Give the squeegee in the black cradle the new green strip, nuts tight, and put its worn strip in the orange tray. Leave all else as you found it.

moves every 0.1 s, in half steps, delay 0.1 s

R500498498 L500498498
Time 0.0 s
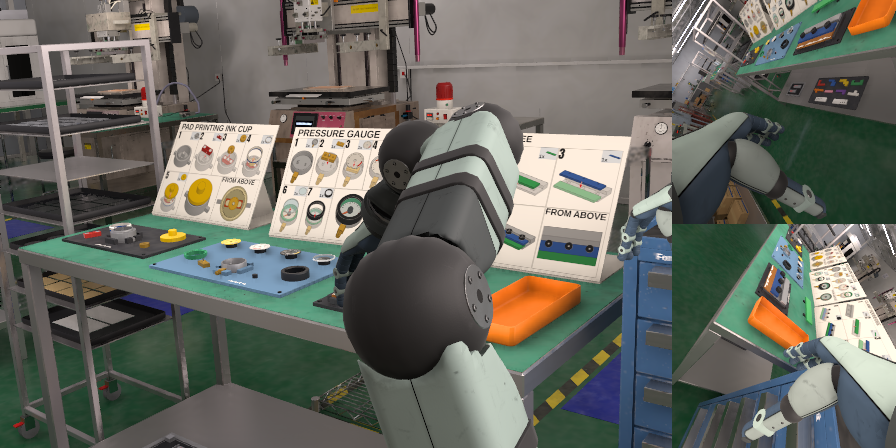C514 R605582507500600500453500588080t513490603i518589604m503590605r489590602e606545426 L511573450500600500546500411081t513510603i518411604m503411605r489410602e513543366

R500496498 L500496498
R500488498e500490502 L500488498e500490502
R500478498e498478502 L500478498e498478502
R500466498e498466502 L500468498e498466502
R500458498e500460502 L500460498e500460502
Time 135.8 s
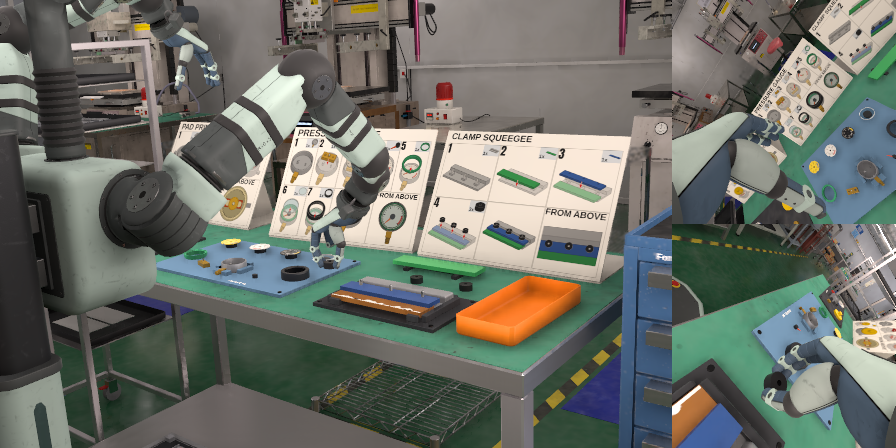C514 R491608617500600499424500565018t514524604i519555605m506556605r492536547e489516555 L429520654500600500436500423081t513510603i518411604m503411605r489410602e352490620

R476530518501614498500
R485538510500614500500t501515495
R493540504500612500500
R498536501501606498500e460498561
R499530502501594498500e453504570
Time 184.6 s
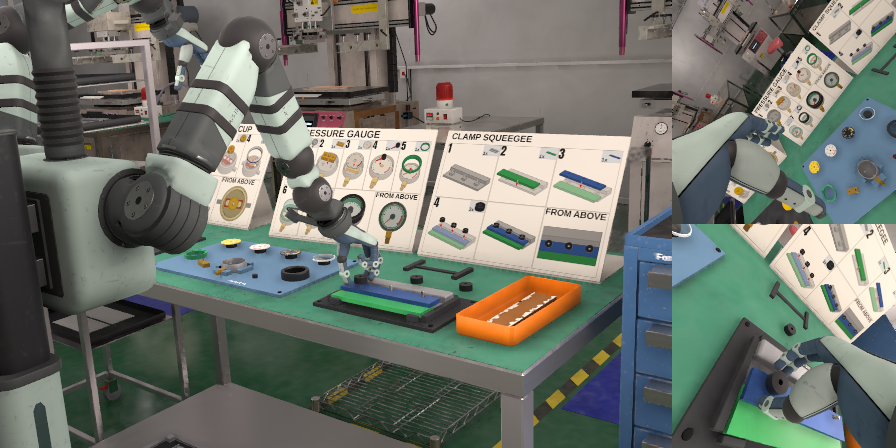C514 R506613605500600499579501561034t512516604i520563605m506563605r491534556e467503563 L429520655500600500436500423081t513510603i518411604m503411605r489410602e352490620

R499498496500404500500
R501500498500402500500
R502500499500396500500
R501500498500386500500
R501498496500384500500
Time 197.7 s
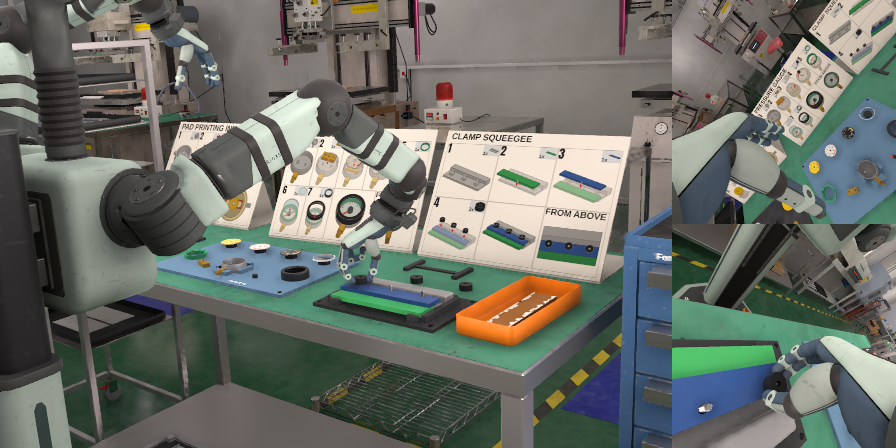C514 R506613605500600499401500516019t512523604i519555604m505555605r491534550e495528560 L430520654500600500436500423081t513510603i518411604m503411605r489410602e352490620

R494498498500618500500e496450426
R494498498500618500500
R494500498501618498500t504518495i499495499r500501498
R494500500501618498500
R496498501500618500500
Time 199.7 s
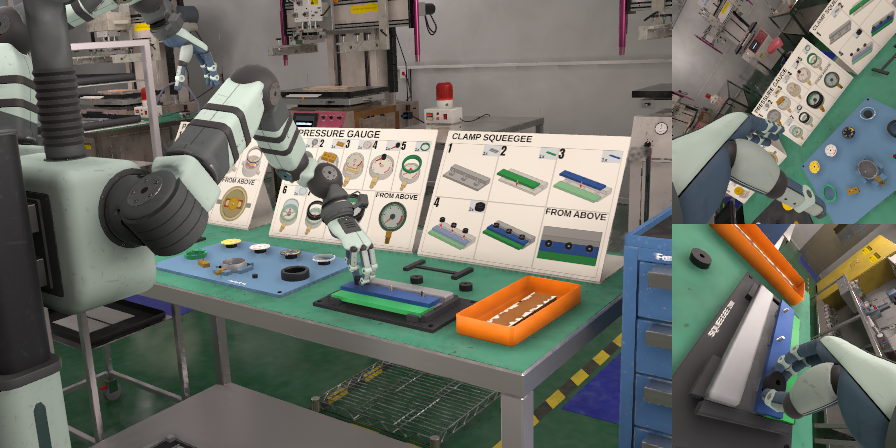C514 R507613605501600500540499408018t513523604i520555604m505554606r491536547e465522585 L429520655500600500436500423081t513510603i518411604m503411605r489410602e352490620

R499500496500616500500i499494499
R499500496500614500500t501518495e525568515
R499500496501614498500i499495499e541544493
R497500495500616500500t501516495m500491496e566520464
R497500495500608500500t501514496i499496499m500492497e581502440
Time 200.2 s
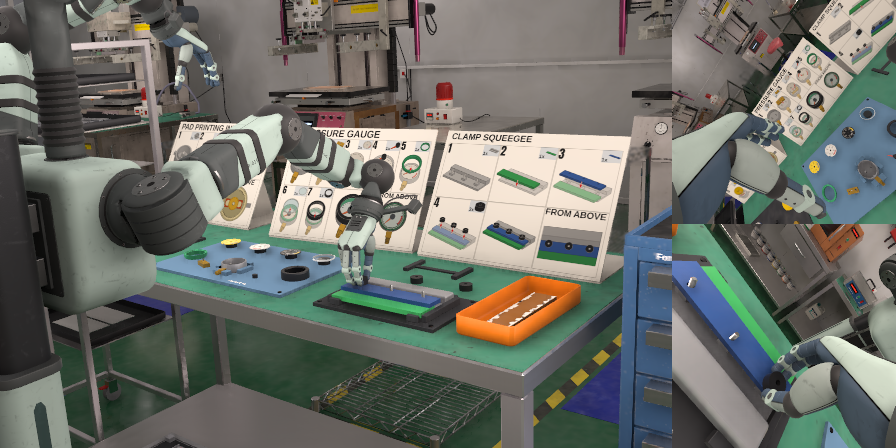C514 R507613605501600499437500423018t513523604i520554605m505554605r491536547e473539590 L429520655500600500436500423081t513510603i518411604m503411605r489410602e352490620

R497498495499568502500t500513496i499497499m500493497
R497498495500524500500t500512497
Rt501511497i500498499
Rt502512496
Rt502510497m500495498
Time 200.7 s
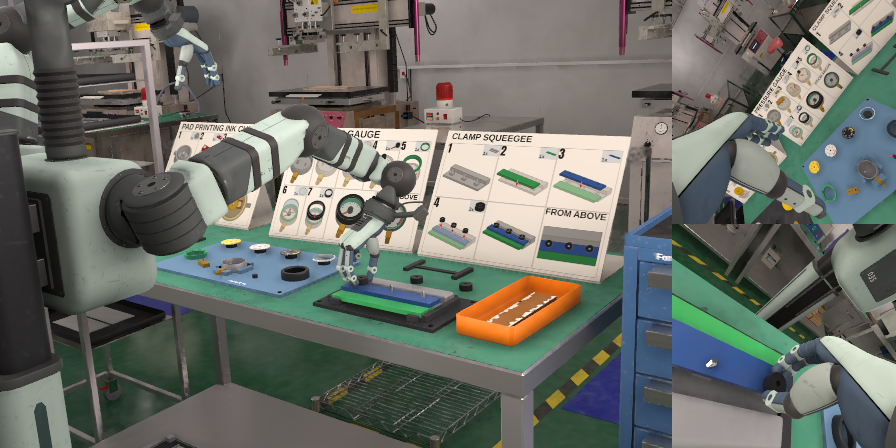C514 R507613604501600499411500455019t512522604i520554605m505554605r491536547e484539581 L429520655500600500436500423081t513510603i518411604m503411605r489410602e352490620

Rt500504499i500499500m500498499
R499498496500498500500t499500500i499500500m500501500
Rt500499500i499501500
R499500498500496500500i500501500m500501500
R499500498500484500500t500499500i500502500m500501500
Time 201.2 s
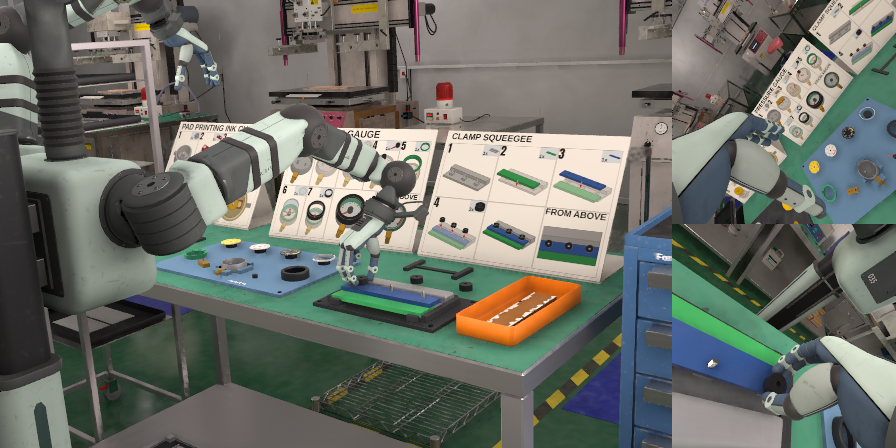C514 R507613604500600499411500454022t512521604i519555605m505556606r491536547e484539581 L429520654500600500436500423081t513510603i518411604m503411605r489410602e352490620

R501500498500466500500t500497500i500503500m500503500
R500498500500432500500t500494500i500506500m500507499r500499502
R498498501502400501500t501496500r500499504
R496496501500386500500i501504501m500504500r500499504
R498496501501384498500m500501500r500499505
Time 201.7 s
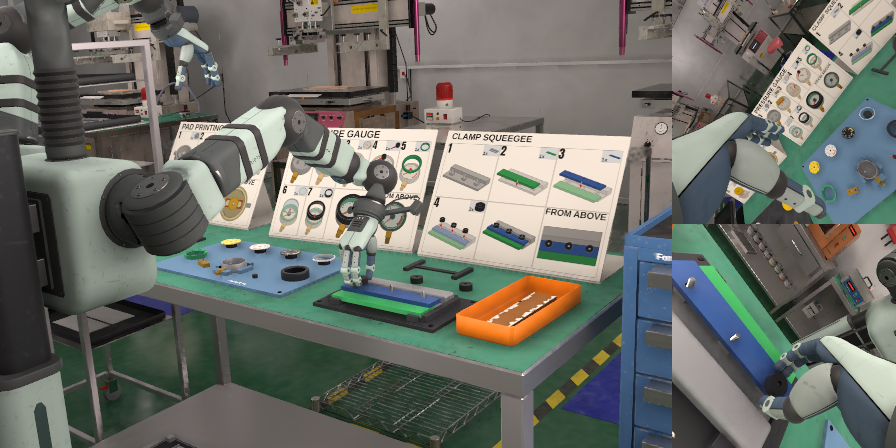C514 R507614604500600499453500412033t512516604i519561605m505563605r491535550e475535587 L429520654500600500436500423081t513510603i518411604m503411605r489410602e352490620

R498498501500386500500r500499504
R498498499500384500500m500499500r500499503
R496500499500384500500
R496500499502384501500r500500501e479444469
R498498499502386501500e506446456
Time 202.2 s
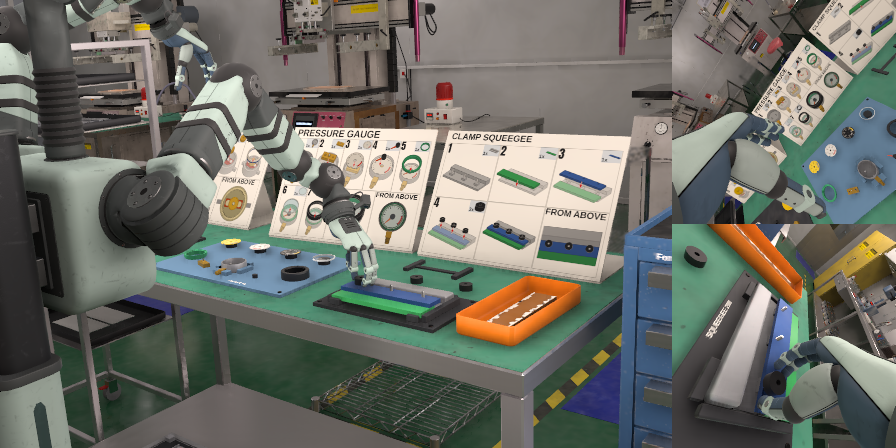C514 R507614605500600499556499417034t512516604i520563606m505563605r491534555e457521588 L429520654500600500436500423081t513510603i518411604m503411605r489410602e352490620

R501498498501384498500
R498500499501382498500
R496498499500384500500
R497498497502392501500
R499498498502396501500
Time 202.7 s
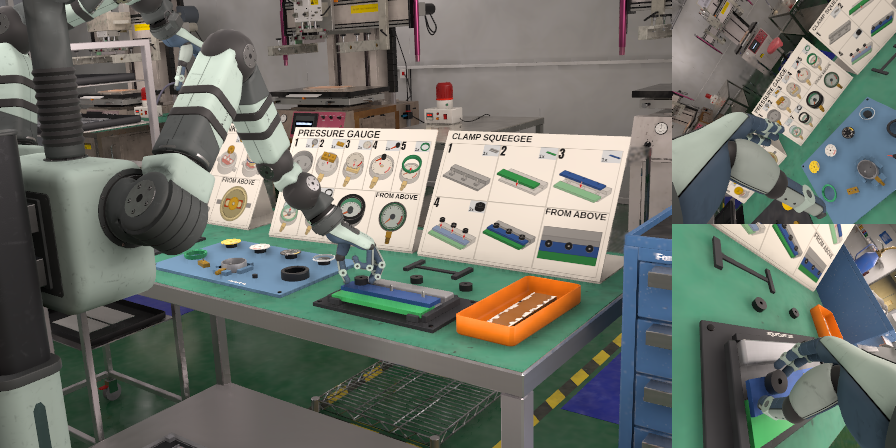C514 R506613605500600499600500510034t512516604i520563606m505563605r491534555e457507576 L429520655500600500436500423081t513510603i518411604m503411605r489410602e352490620

R501498498502400501500
R501498496500404500500e591496403
R499500496500404500500
R501500496502406501500
R501500496502402501500
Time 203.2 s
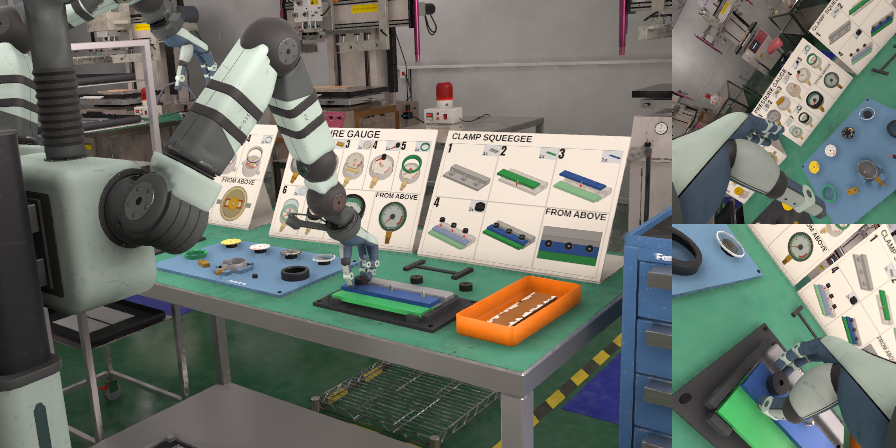C514 R505613604500600499553501585034t512516604i520563606m505563605r491534555e477504553 L429520654500600500436500423081t513510603i518411604m503411605r489410602e352490620

R501500496500394500500
R501498498500388500500
R501498498500384500500
R501500496500384500500
R501500496500382500500
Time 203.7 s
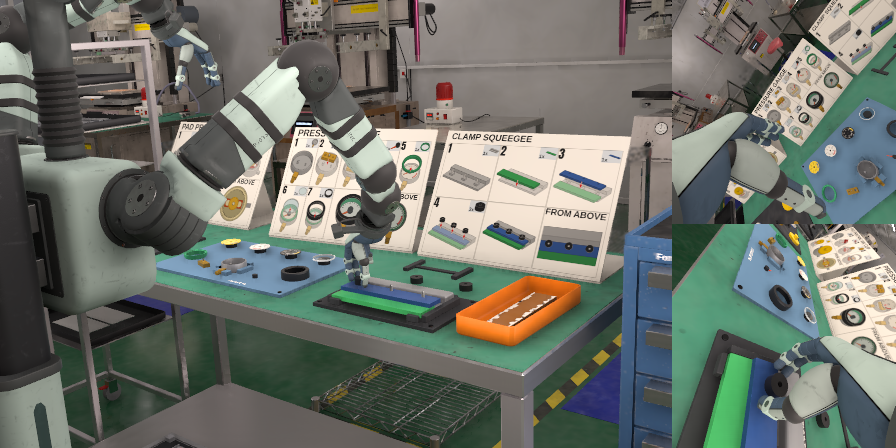C514 R506613604500600500457500590034t512516604i520563606m505563605r491534555e490513544 L430520654500600500436500423081t513510603i518411604m503411605r489410602e352490620

R501498498500382500500
R499498498500382500500
R498498499500382500500
R498500499498384499500
R498500499498384499500
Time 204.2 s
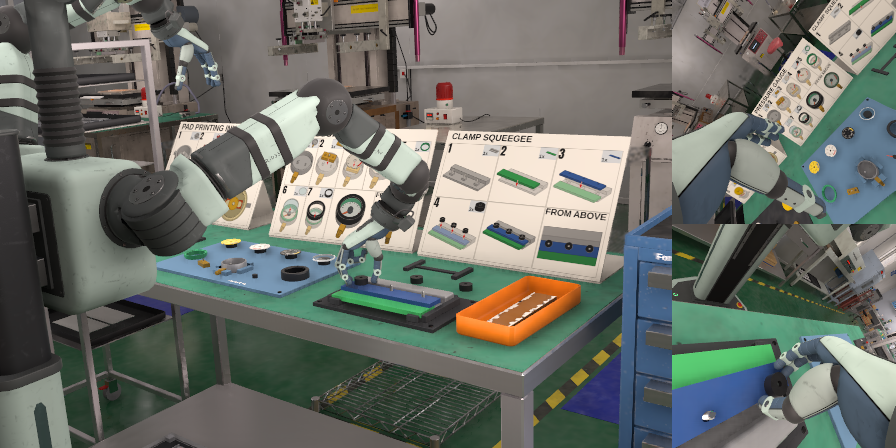C514 R507613604500600501400500502034t512516604i520563606m505563605r491534555e495528559 L430520654500600500436500423081t513510603i518411604m503411605r489410602e352490620

R498498499498384499500
R500498500498386499500
R498498501500394500500
R496500499500404500500
R496498499498422499500e437516561
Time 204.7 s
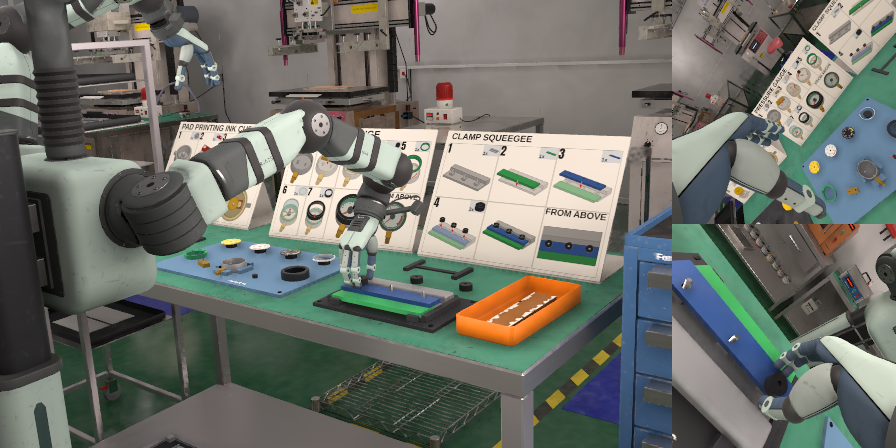C514 R507613605500600501448500415034t512516604i520563606m505563605r491534555e486537578 L429520654500600500436500423081t513510603i518411604m503411605r489410602e352490620

R496498499498456499500
R499498498500486500500
hold
hold
hold
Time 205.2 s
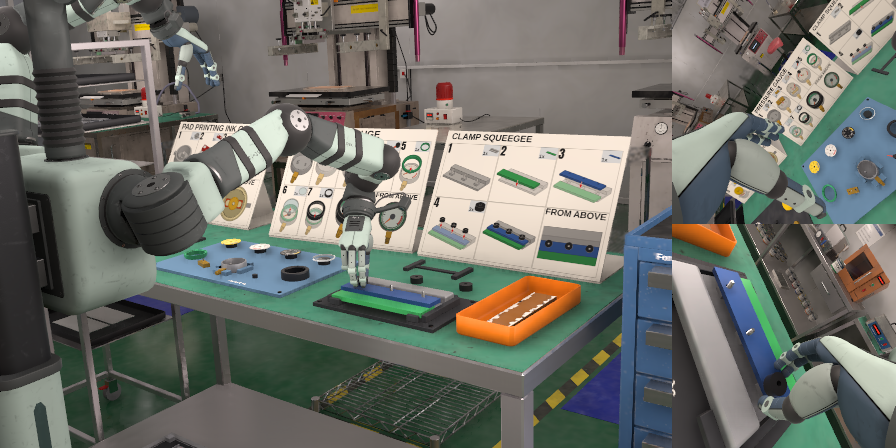C514 R507613605500600500474500404034t512516604i520563606m505563605r491534555e477539587 L429520654500600500436500423081t513510603i518411604m503411605r489410602e352490620

Ri500498500
R497498497t500504500i500495500m500496500
R497498497500502500500i500494500e496494501
Rt500504500i500494500m500495500
Rt500504500m500495500
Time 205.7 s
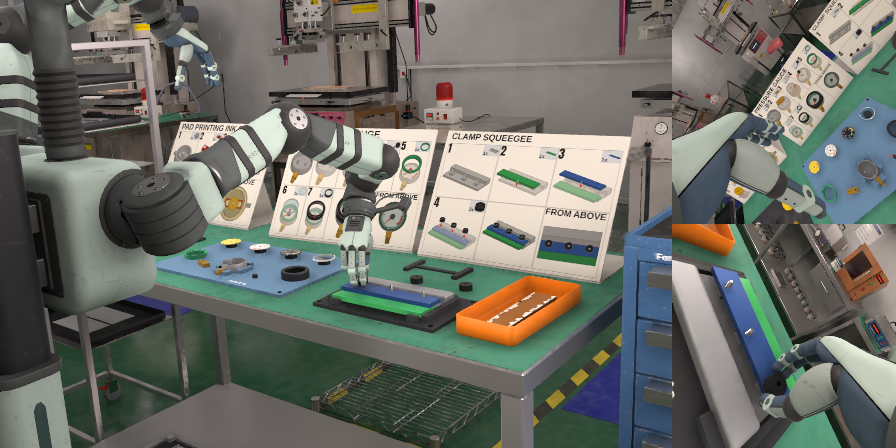C514 R507613605500600500473500404027t513519604i520558606m505559605r491534555e477538587 L429520654500600500436500423081t513510603i518411604m503411605r489410602e352490620

R499498498500504500500e498494499
R499500498500516500500t500504500
R497500497502532501500t500503499i499497499
R497500495502566499500t501508498i499494498m500496498r500500498
R497500495501600498500t502514496i499492497m499493497
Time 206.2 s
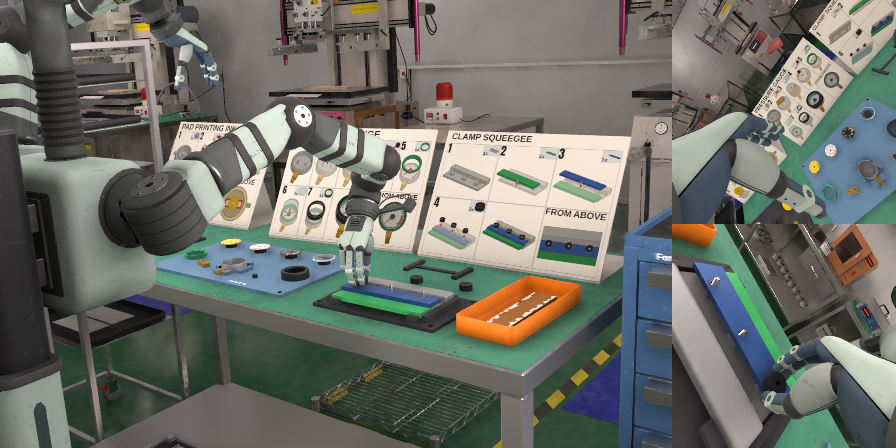C514 R507613605500600500456500410021t512522604i520554605m506556605r491534555e479536584 L429520655500600500436500423081t513510603i518411604m503411605r489410602e352490620

R497498495500616500500i499493498r500500498
R497498495500616500500t502514496i499493498m500493498r500500498
R497498497500616500500t503514496r500500498
R495498496500616500500r500500498
R495498496502618501500r500500498
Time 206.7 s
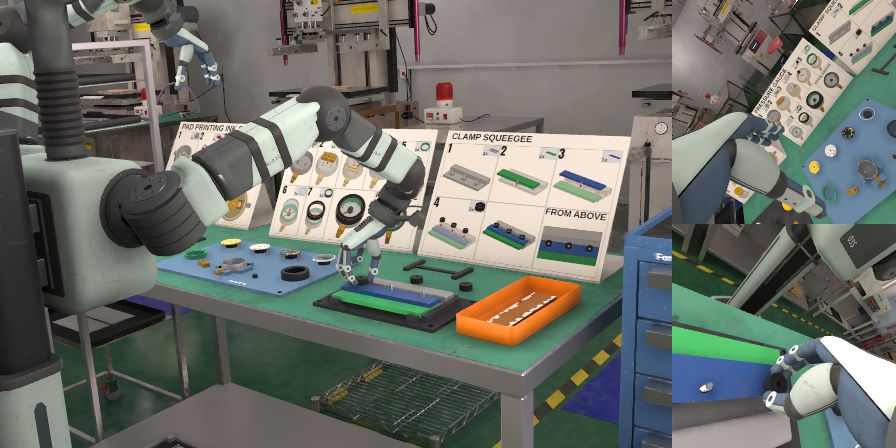C514 R506613605500600499400500494018t511523604i520553605m505555605r491534552e494531564 L429520654500600500436500423081t513510603i518411604m503411605r489410602e352490620

R496498499501618498500
R496498499501618498500r500501498
R496498499501618498500e488452430
R496498499500618500500
R496498499500618500500t505514496r500501498
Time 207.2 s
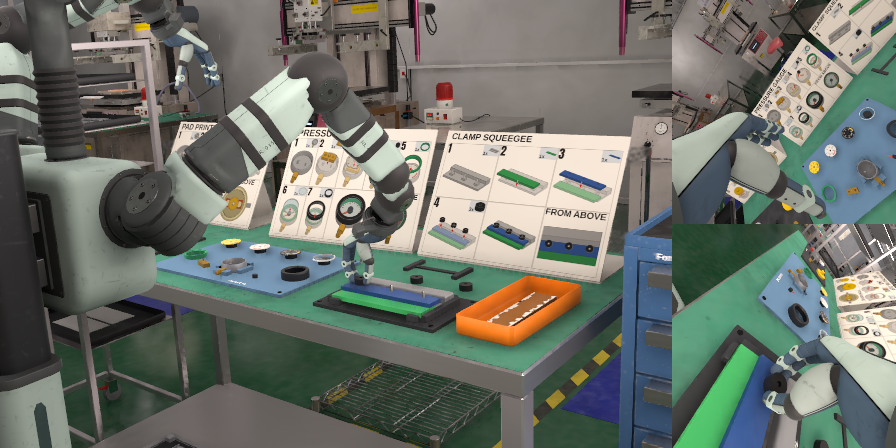C514 R506613605500600499449501586018t511523604i520552605m506555605r491535549e494517545 L430520654500600500436500423081t513510603i518411604m503411605r489410602e352490620

R496498499501618498500e464456496
R496498499501616498500
R496498499501608498500
R496498499501598498500
R496500499500596500500e442482579
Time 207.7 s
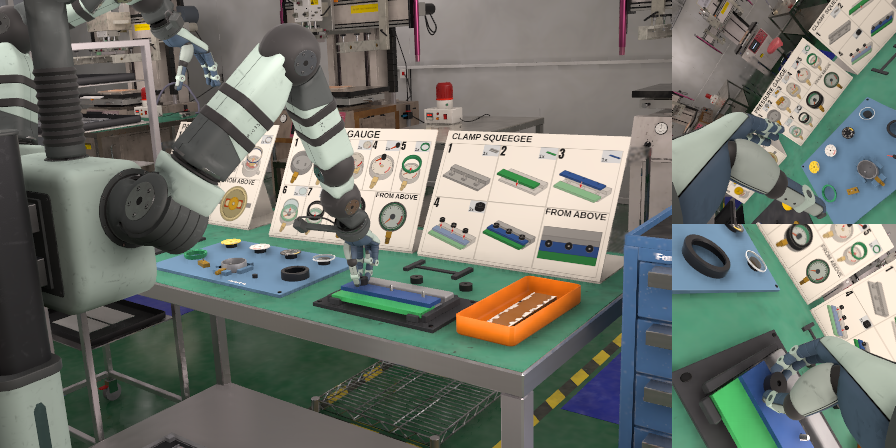C514 R506613605500600500549500587018t512523604i521553605m506556605r491536547e484507545 L430520654500600500436500423081t513510603i518411604m503411605r489410602e352490620

R496498499498594499500
R498498499499596498500
R498498499499604498500
R500498500501612498500
R500498500501616498500
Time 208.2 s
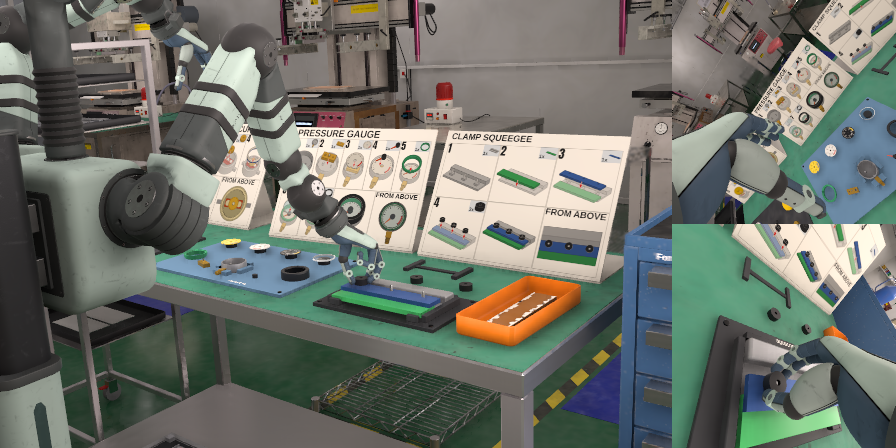C514 R507613605500600500599500515018t512524604i521554605m506556605r491536547e467505568 L429520655500600500436500423081t513510603i518411604m503411605r489410602e352490620

R501498498499618498500
R501498498499620498500
R501498498500618500500
R501498496500618500500
R500498494500618500500t508513497m499491496
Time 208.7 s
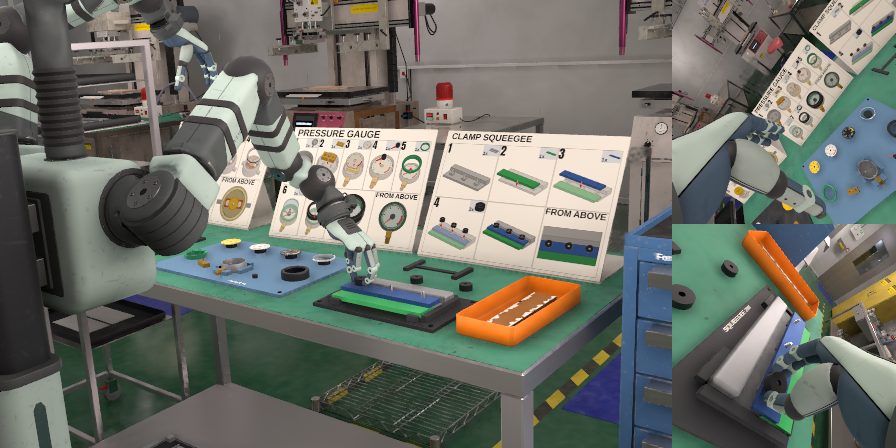C514 R507613605501600500559499419018t509524603i521553605m506556605r491536547e463518583 L429520655500600500436500423081t513510603i518411604m503411605r489410602e352490620

R498498493500618500500
R494498492500618500500t508512497i498497499
R491500495500614500500t505511497i499498500m499492497e527570514
R493500496502616501500t502510497i499499500e543548493
R490500497501616502500t499507498e565526466
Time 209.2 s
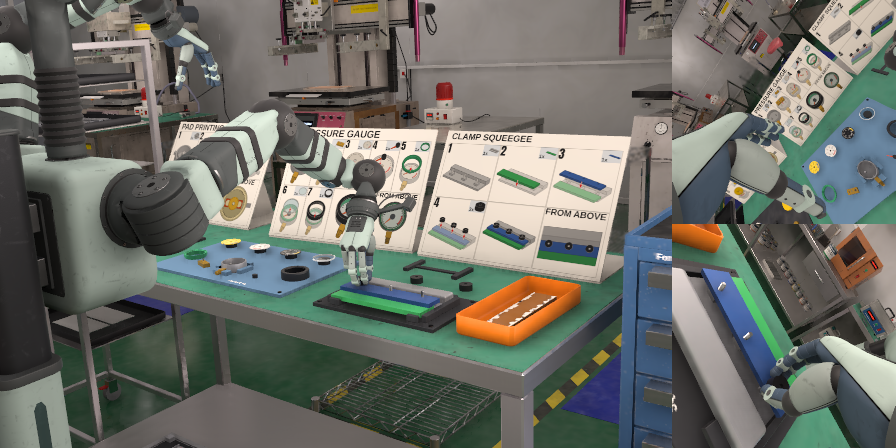C514 R508614604502600499455500411013t517527603i520549604m506556605r491536547e471537590 L430520654500600500436500423081t513510603i518411604m503411605r489410602e352490620

R490500499501610502500t497503499i500501500m499494498e578508445
R492498500499568502500e554502457
R493498502501524502500i500502501e519502483
Rt498505499i500499501m499491497
Rt498506499i500498500m499490497
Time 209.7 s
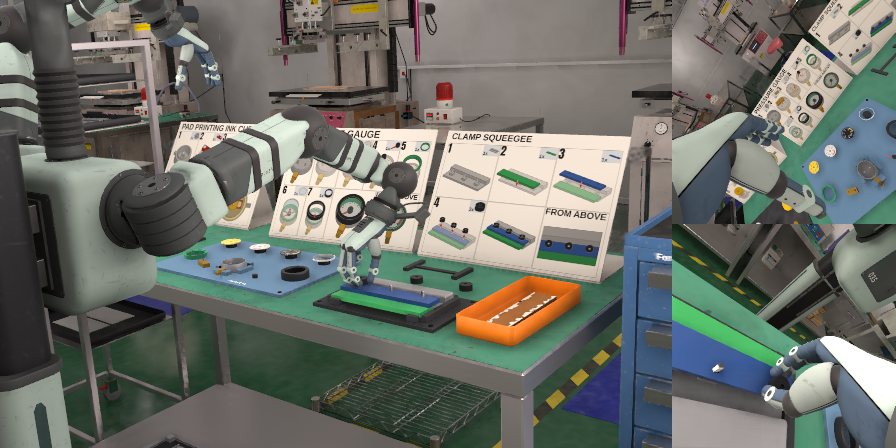C514 R507614603501600499410500456014t516526603i520550605m506556605r491536547e484539581 L430520654500600500436500423081t513510603i518411604m503411605r489410602e352490620

Rt498504499i500497499m499493498
Rt499502499i500500499m500498499
Rt500501500i500502500m500501500e501496498
Rt499500500m500501500
Rt499500500i500502500m500501500e501494496
